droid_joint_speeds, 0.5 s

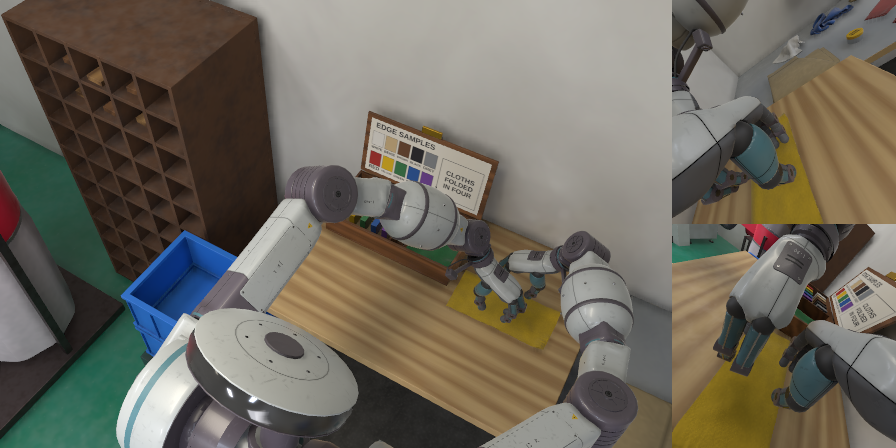R joints 101 33 -88 55 120 -67 -75, 879 -188 65, 2 1 -100, 5 100 1, 42, tips 21 27 153, 30 89 155, 6 90 155. L joints 128 1 -143 71 -1 30 102, 782 -161 63, 1 1 -100, -7 100 1, 42, tips 21 -27 153, 30 -89 155, 6 -89 154. Torso joints 485. Base. Camera -220 -305 1524, 54 34 -77, 52 -85 -1

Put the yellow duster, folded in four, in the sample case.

[-0.01, -0.10, -0.01, -0.13, 0.00, -0.08, -0.10, 0.64, 0.000, 0.000, 0.000, 0.000, 0.000, 0.000, 0.000, 0.000, 0.000, -0.09, -0.04, 0.07, -0.15, -0.16, 0.14, 0.07, 0.64, 0.000, 0.000, 0.000, 0.000, 0.000, 0.000, 0.000, 0.000, 0.000, 0.002, 0.000, 0.000, 0.000]
